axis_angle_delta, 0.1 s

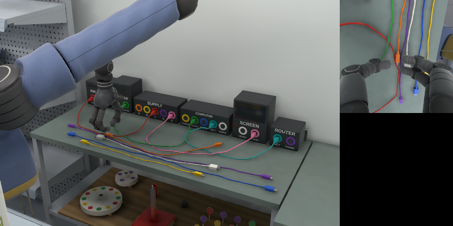R 608 24 40, 1 0 -100, -100 -8 -1, 22, tips 0 -23 158, 15 21 160, -15 22 160. Base. Camera -395 -1182 824, 68 60 -42, 65 -76 -2

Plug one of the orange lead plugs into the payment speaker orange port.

position: 0.0 0.2 -0.1; rotation: 0.94 -0.21 0.28 0.6; gripper: 2.3; thumb: 0.0 0.0 0.0; index: 0.0 0.0 0.0; middle: 0.0 0.0 0.0
base: 0.0 0.0 0.0
